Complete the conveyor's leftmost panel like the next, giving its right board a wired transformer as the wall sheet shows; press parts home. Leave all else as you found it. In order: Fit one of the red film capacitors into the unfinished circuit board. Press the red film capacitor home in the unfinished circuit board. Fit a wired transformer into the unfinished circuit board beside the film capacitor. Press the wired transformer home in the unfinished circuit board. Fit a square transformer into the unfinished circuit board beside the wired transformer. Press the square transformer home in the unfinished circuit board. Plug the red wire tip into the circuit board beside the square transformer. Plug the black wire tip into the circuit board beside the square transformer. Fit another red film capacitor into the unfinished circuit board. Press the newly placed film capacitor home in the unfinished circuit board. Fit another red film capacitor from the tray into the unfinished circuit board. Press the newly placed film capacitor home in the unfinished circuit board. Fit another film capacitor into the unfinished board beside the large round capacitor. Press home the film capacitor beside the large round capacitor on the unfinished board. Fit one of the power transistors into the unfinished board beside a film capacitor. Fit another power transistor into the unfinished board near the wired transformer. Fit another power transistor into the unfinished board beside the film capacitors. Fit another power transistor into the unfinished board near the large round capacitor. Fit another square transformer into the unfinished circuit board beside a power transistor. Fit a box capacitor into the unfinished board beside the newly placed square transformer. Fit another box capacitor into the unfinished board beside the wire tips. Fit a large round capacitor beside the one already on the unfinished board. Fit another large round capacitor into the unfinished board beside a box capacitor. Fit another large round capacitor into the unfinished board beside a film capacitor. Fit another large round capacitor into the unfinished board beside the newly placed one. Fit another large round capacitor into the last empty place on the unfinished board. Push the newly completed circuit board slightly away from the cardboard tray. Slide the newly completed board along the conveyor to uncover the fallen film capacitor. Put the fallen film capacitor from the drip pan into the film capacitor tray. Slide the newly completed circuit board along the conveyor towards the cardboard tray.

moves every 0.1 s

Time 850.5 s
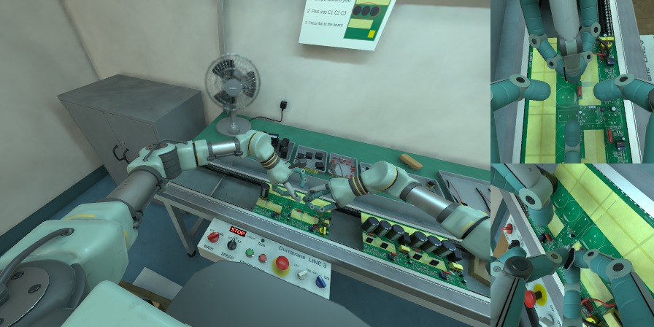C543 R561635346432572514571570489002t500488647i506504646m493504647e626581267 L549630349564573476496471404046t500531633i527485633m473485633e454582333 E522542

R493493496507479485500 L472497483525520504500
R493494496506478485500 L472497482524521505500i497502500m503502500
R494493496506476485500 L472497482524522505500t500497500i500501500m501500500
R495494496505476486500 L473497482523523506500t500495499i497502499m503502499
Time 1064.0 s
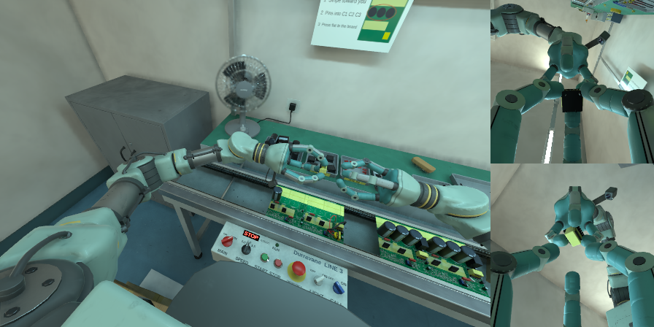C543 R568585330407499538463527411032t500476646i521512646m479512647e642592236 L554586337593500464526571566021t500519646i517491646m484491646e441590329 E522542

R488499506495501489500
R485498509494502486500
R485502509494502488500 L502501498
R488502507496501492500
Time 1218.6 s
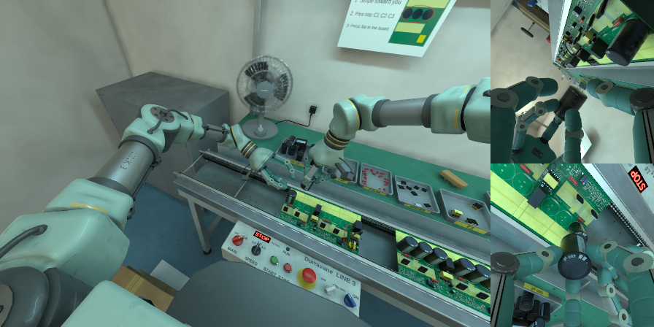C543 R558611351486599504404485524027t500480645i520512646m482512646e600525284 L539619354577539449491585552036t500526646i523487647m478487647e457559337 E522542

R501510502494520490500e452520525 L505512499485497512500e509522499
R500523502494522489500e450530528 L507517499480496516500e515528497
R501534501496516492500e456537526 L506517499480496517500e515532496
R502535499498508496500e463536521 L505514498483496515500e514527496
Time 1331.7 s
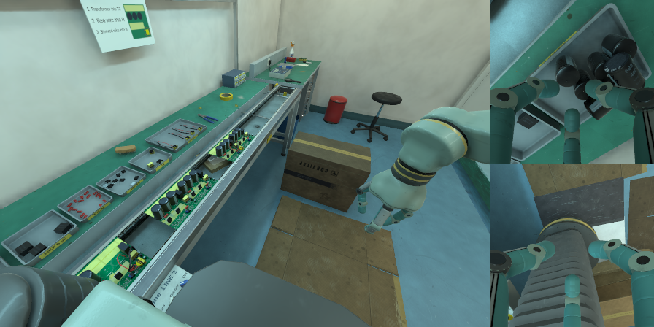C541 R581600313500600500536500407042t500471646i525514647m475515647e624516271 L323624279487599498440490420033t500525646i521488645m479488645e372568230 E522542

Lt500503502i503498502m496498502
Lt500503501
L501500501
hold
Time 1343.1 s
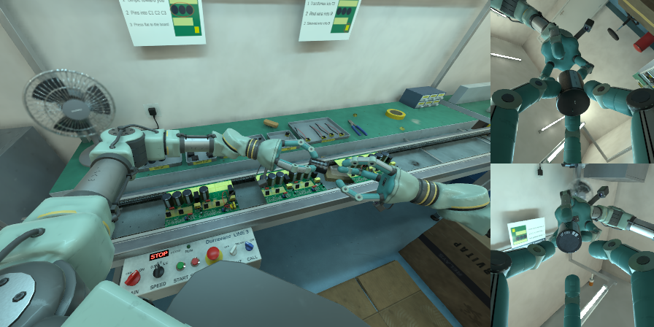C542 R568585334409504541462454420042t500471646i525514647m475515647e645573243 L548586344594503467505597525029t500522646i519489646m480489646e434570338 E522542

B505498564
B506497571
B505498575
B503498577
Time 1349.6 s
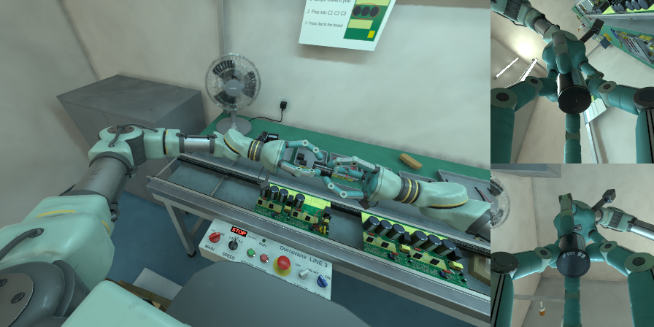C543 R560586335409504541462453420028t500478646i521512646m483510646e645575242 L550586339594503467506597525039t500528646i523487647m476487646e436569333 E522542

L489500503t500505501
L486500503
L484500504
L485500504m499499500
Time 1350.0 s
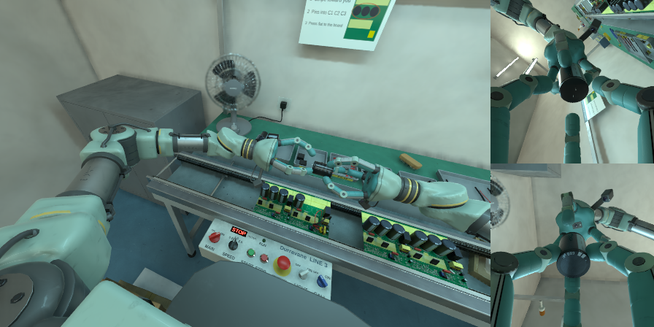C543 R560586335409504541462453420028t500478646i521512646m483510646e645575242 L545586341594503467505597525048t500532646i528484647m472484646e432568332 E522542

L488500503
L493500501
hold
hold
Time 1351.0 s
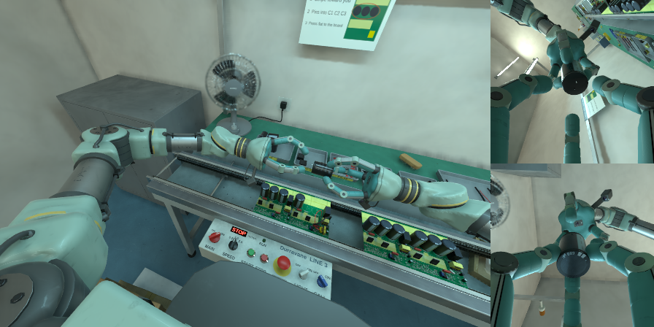C543 R560586335409504541462453420028t500478646i521512646m483510646e645575242 L541586341594503467506597525049t500533646i528484647m472484646e429568331 E522542

hold
hold
R502507503490500494500 L499506503506502503500t500497500i497502500m502501500
R503512506479501487500t500528483i463479472m534482474 L497512508512505505500t500495500i496502500m504502500
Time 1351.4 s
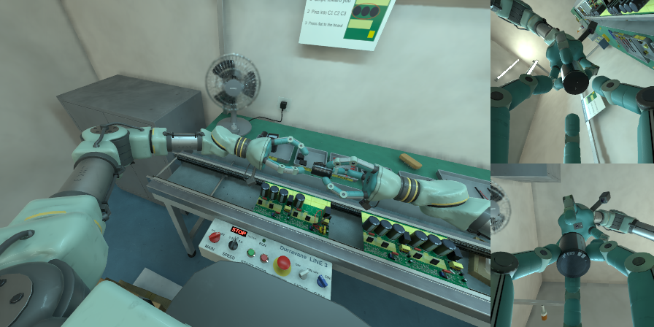C543 R560587335409507540462451422028t500478646i521512646m483510646e645573243 L541586342594505466505596527049t500532646i528484647m472484646e429568331 E522542

R503515509472503482500t500532480i459477466m538479468 L496515513516507506500i496502500
R504517510471505481500t500533479i459477465m538479467 L497516513517508507500t500496500i496502500m504502500
R504517510472506480500t500532480m539479467 L497516512517508507500t500497499i495503499m504502499
R504516509473507480500i459476464 L497516512517508507500t500486495i482510492m517510493
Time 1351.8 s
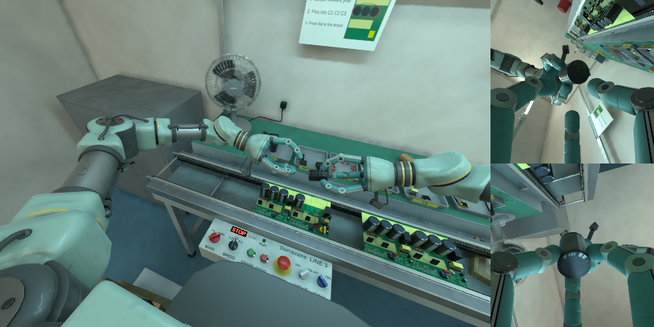C543 R561594339418545535443437447027t500479645i520513646m483511646e643551251 L538593347589522460501587549036t500526646i522487646m477487646e433563333 E522542

R504516509473509479500 L497517511516509506500t500496499i495503498m505503498
R503516509474511479500 L497517512516510506500t500488496i486508493m514509494
R503516510475513478500 L498518511516510506500t500507503i509495504m492496504
R503516510476514478500e427450553 L500519510516509506500
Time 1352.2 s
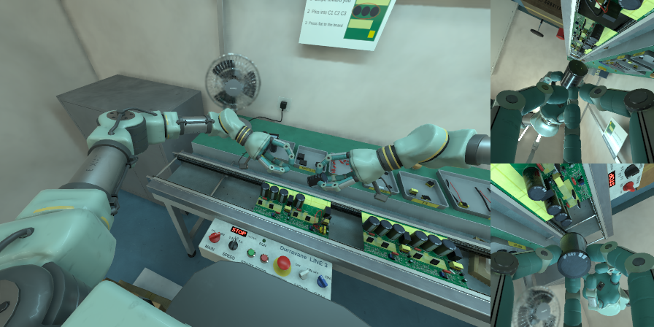C543 R562601342439575525421443477027t500479645i520513646m483511646e630529263 L537600352582536455502576565019t500520644i514492643m485492644e439560335 E522542

R503516510478515478500e426464551 L504523507516508506500
R503516509479516477500e426477549 L508525506517508506500
R502516509481517476500e424486548 L512526505517508506500
R502516509482518476500e423497547 L513527505517507506500
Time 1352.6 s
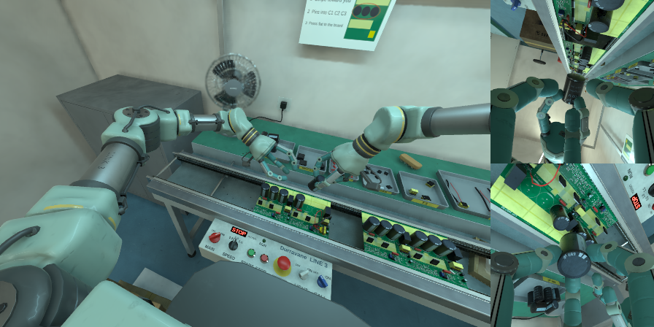C543 R563607346468594512406467507027t500479645i520513646m483511646e613519275 L539609355574551456505561579035t500526647i522487646m478487647e447559336 E522542

R502518509484519475500e422508546 L512528505517507507500
R502520508485518476500e425520544 L511528505517508507500
R502529506489514480500e437532539 L512527504516509507500
R502537503493510487500e451540533 L512527504515509506500
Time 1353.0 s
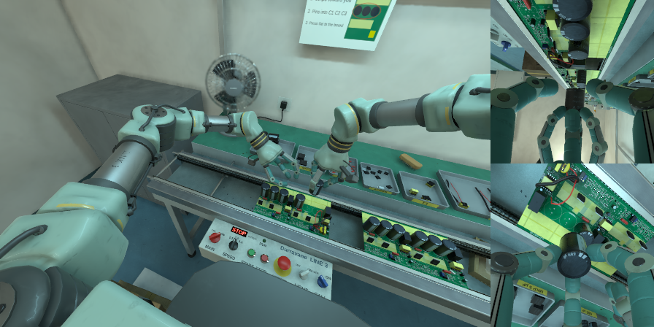C543 R564616349496600499405497530027t500479645i520513646m483511646e596523285 L543619358565566461510544589035t500526647i522487646m478487647e457559337 E522542

R503537500497505493500e465540525 L511523503512508506500
R503527498e474534519 L508518502510506505500
R503515497 L504510500
L501504499503501501500
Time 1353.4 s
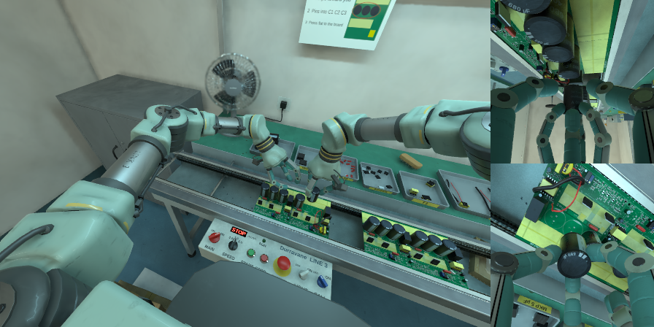C543 R564625349500600497405501533027t500479645i520513646m483511646e595533289 L545625360559573464514534593035t500526647i522487646m478487647e463559337 E522542

L500501498
hold
hold
hold
hold
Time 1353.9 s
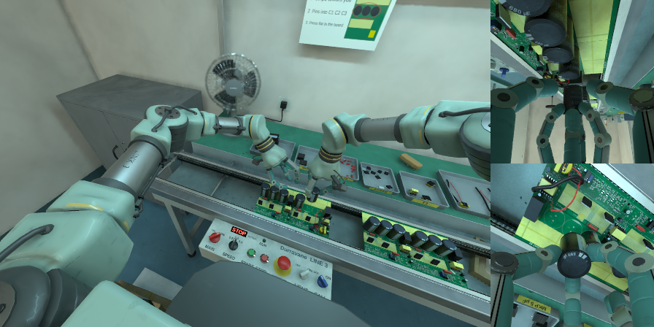C543 R564625349500600497405501532027t500479645i520513646m483511646e596533289 L545625360559573465514534593035t500526647i522487646m478487647e463559338 E522542

hold
R502500496
hold
hold
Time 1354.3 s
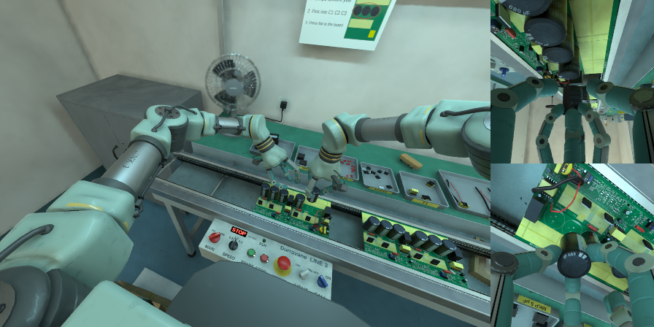C543 R564624349500600497405501532027t500479645i520513646m483511646e596533289 L545625360559573465514534593035t500526647i522487646m478487647e463559338 E522542

hold
R504504498501501501500
R505508498502501503500e482515511
R505513498e485522511
R504517498e482527513
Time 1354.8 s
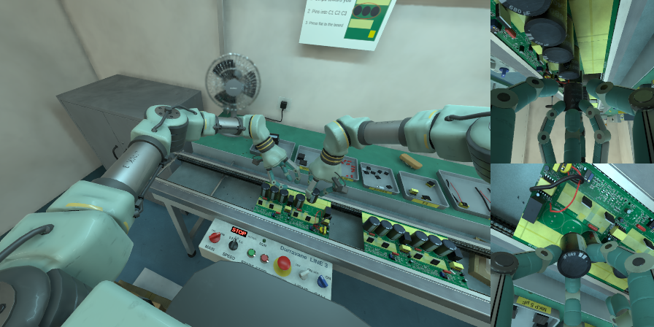C543 R565627349497600499406498533027t500479645i520513646m483511646e599536288 L545625360559573465514534593035t500526647i522487646m478487647e463559338 E522542

R502519498e478528514
R501520497e474523514
R501519498
R502517498
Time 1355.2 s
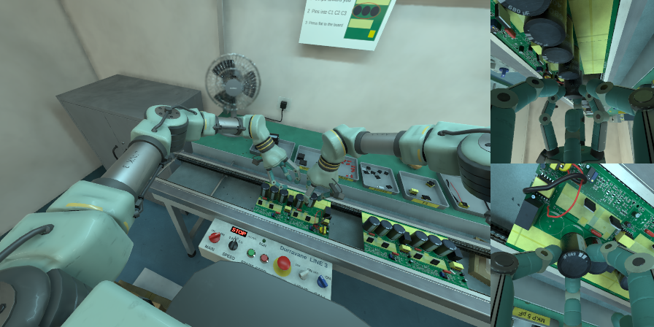C543 R565633349497600499406498533027t500479645i520513646m483511646e600543289 L545626360559573465514534593035t500526647i522487646m478487647e463559337 E522542

R502512498
R503506497 L501501497
Rt499531481i459475463m540480467
hold
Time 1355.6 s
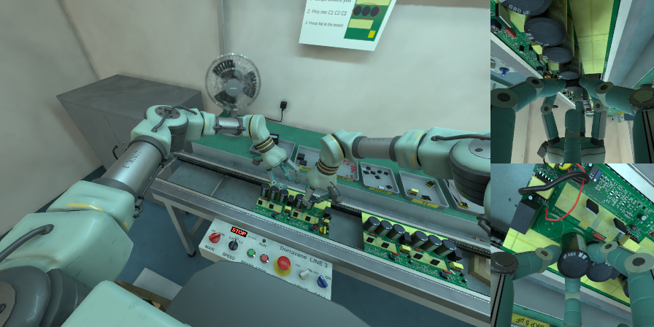C543 R565636349497600499406498533027t500479645i520513646m483511646e600545289 L545626360559573465514534593035t500526647i522487646m478487647e463559337 E522542

hold
R502501498
hold
R501503498
R501506498500501500500
R501507498
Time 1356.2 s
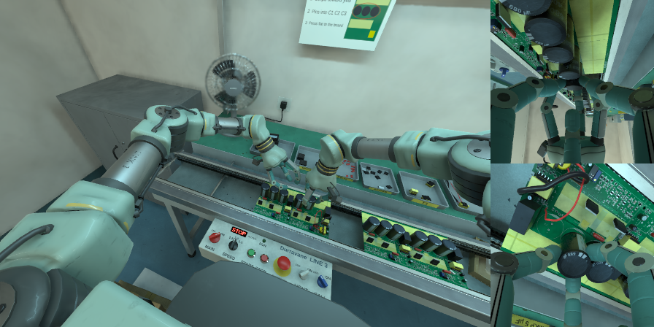C543 R565637349497600499406498534027t500479645i520513646m483511646e600546289 L545626360559573465514534593035t500526647i522487646m478487647e463559338 E522542

R502506497
R502504497
hold
R502502498
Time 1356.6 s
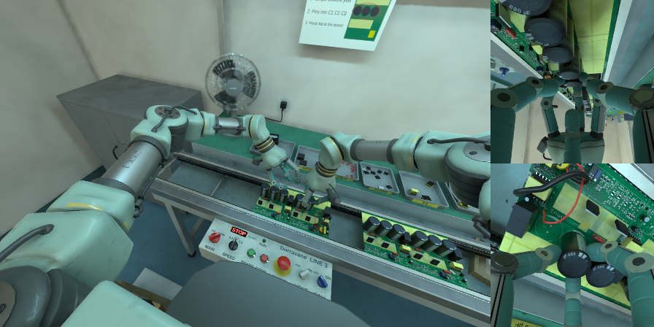C543 R565638349497600499406497534027t500479645i520513646m483511646e600547290 L545626360559573465514534593035t500526647i522487646m478487647e463559338 E522542

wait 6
R501502497
hold
R502502497
hold
Ri458476462
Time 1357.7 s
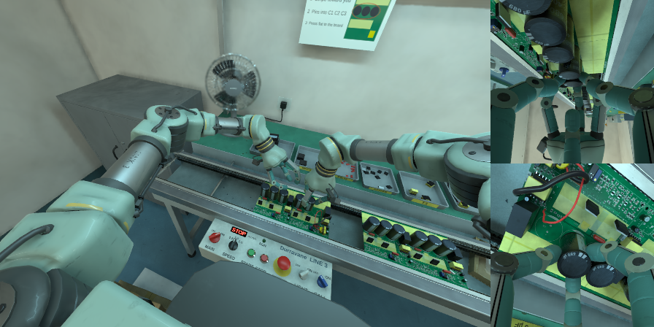C543 R565638349497600499406498534027t500479645i520513646m483511646e600547290 L545626360559573465514534593035t500526647i522487646m478487647e463559338 E522542

hold
hold
R502503498
hold
hold
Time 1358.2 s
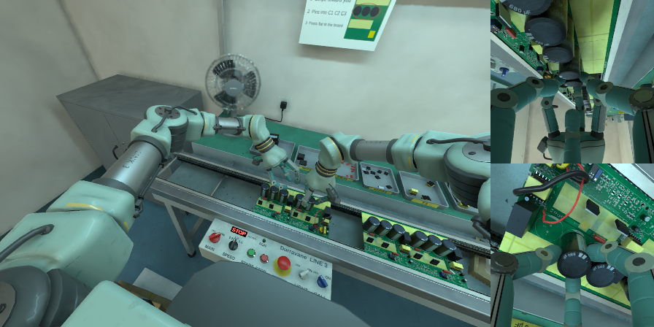C543 R565639350497600499406497534027t500479645i520513646m483511646e600547290 L545626360559573465514534593035t500526647i522487646m478487647e463559338 E522542

R502503497500498500500
R502503497500496500500
R502503497500495500500
R502503498500496499500
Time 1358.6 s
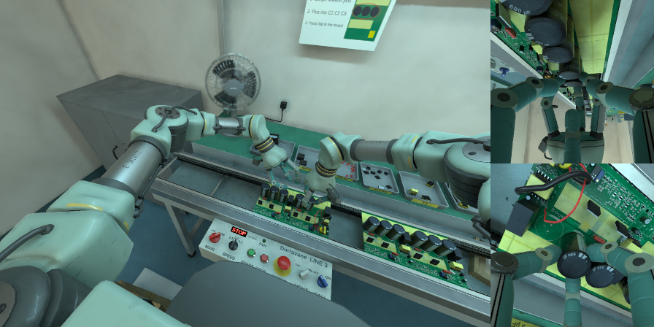C543 R565639349497600499405497531027t500479645i520513646m483511646e600547290 L545626360559573465514534593035t500526647i522487646m478487647e463559338 E522542

R502503498500500499500
R502503498500504500500
R502503497500507500500
R502503497500507500500
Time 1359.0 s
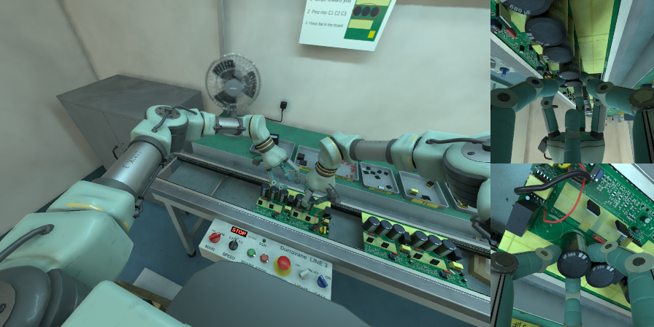C543 R565639350497600499406498533027t500479645i520513646m483511646e600547290 L545626360559573465514534593035t500526647i522487646m478487647e463559338 E522542

R502503497500502500500
R502503498500497500500
hold
hold
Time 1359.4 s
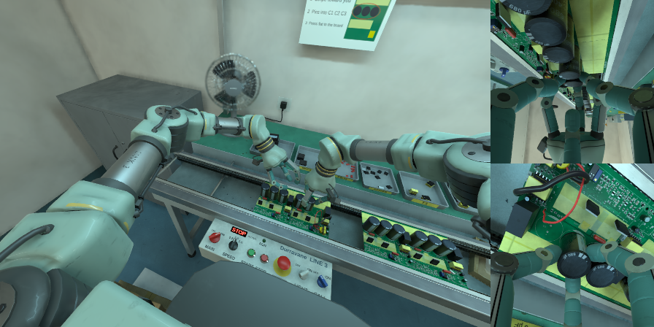C543 R565639350497600499406498534027t500479645i520513646m483511646e599547290 L545626360559573465514534593035t500526647i522487646m478487647e463559338 E522542

hold
R502504497500502500500t499530482
R502504497500505500500
R502504497500507500500
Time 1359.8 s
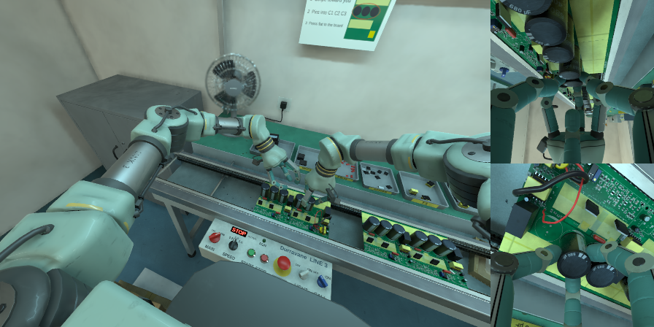C543 R565639350497600499406498534027t500479645i520513646m483511646e600547290 L545626360559573465514534593035t500526647i522487646m478487647e463559338 E522542

R502504498500506500500
R502504498500501500500
R502504498500496500500
R502504497500493500500
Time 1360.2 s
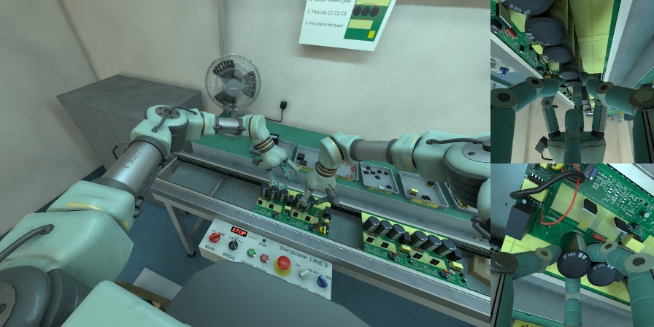C543 R565639350497600499408498538027t500479645i520513646m483511646e600547290 L545626360559573465514534593035t500526647i522487646m478487647e463559338 E522542

R502504497500493500500
R502504497500497500500
R502504498500502500500
R502504498500504500500
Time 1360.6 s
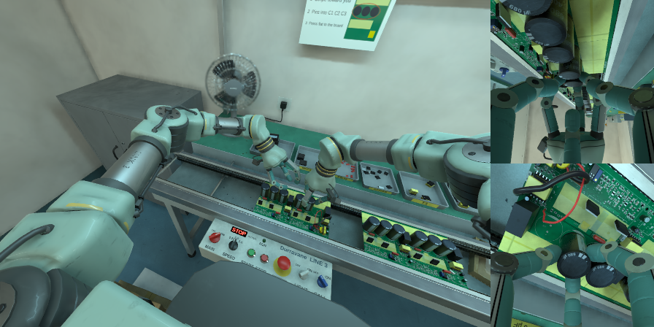C543 R565639350497600499406497534027t500479645i520513646m483511646e600547290 L545626360559573465514534593035t500526647i522487646m478487647e463559338 E522542

hold
R502504497
hold
hold
R502501497500497500500
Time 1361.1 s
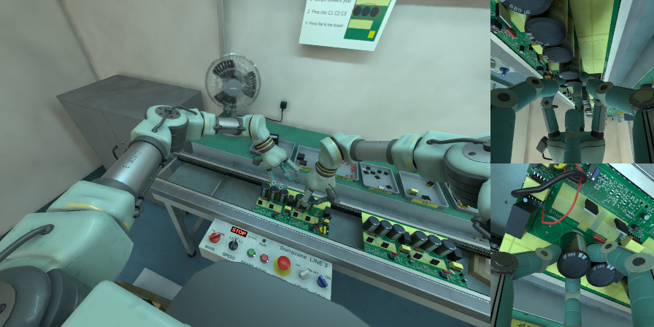C543 R565639350497600499407497536027t500479645i520513646m483511646e600547290 L545626360559573465514534593035t500526647i522487646m478487647e463559338 E522542

R502499497500496500500
R502499497500496500500
hold
R503501497
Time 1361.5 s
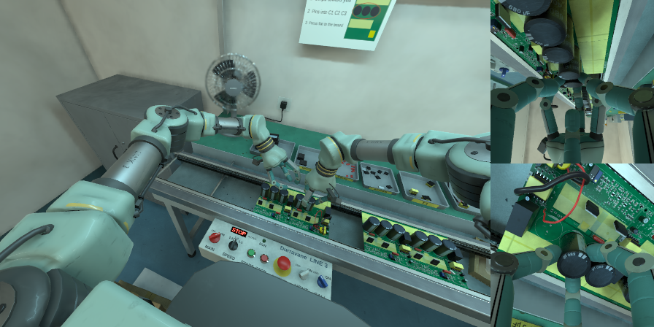C543 R564638349497600499405497532027t500479645i520513646m483511646e600546289 L545626360559573465514534593035t500526647i522487646m478487647e463559337 E522542

hold
R502503498
R502503498
hold
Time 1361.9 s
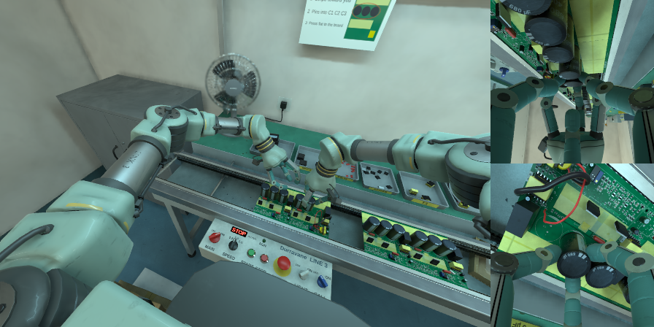C543 R565638349497600499405497532027t500479645i520513646m483511646e600547290 L545626360559573465514534593035t500526647i522487646m478487647e463559338 E522542

R502501498
hold
hold
R502501497
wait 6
R502501498
R502502498
hold
R502502497
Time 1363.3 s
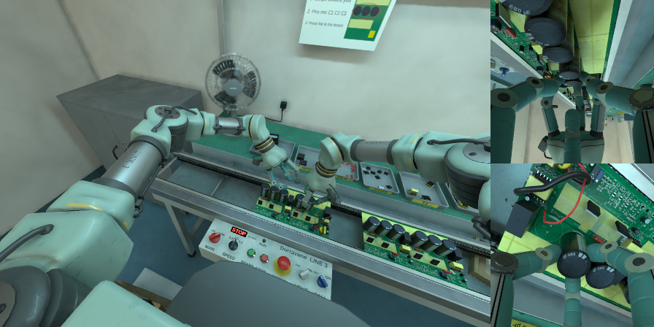C543 R565639349497600499405497532027t500479645i520513646m483511646e600547290 L545626360559573465514534593035t500526647i522487646m478487647e463559338 E522542

hold
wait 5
R501501498
hold
Rt499530483i458476461m540481467
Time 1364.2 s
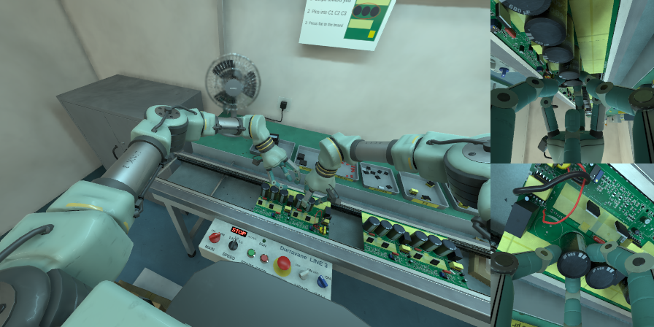C543 R564639349497600499405497532027t500479645i520513646m483511646e600547290 L545626360559573465514534593035t500526647i522487646m478487647e463559338 E522542

R502501497
hold
Rt499532480i456475457m542479463
R502503498t499534478i455474453m544478459
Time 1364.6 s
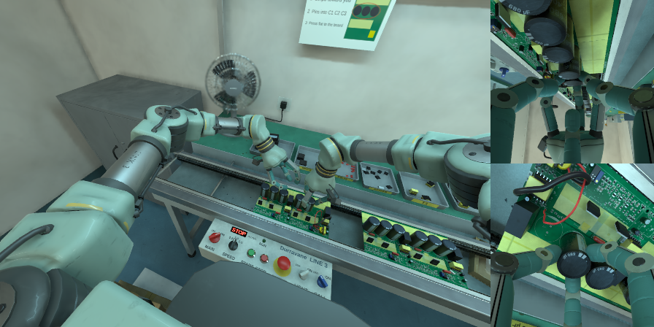C543 R564639349497600499405497532027t500479645i520513646m483511646e600547290 L545626360559573465514534593035t500526647i522487646m478487647e463559337 E522542

R502504498t499534478
R502506497t499534478
R502508497
R502509497
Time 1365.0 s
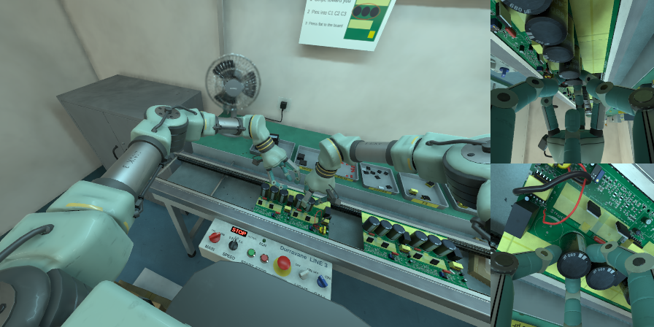C543 R565639350497600499405497532027t500479645i520513645m483511646e600548290 L545625360559573465514534593035t500526647i522487646m478487647e463559338 E522542

R501511497
R501513497
R502514497
R502516497t500536475i457473460m542475458
